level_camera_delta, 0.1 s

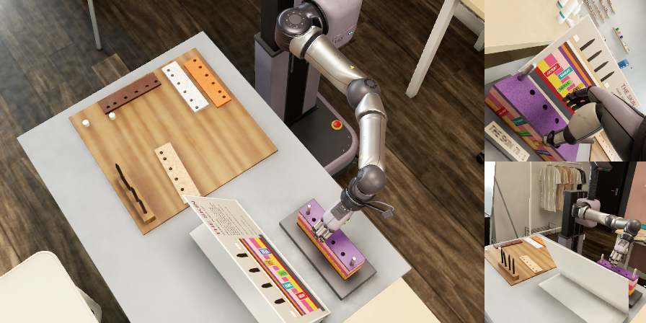R 206 1411 499, -3 100 3, -80 -1 -60, 65, tips 13 0 105, 18 78 106, 3 78 106, -10 78 102. Base. Camera 1576, -2 90 45, 100 2 0

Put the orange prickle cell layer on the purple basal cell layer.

R482466523500507500499t500500500i500500500m500500500r500500500 B500500500
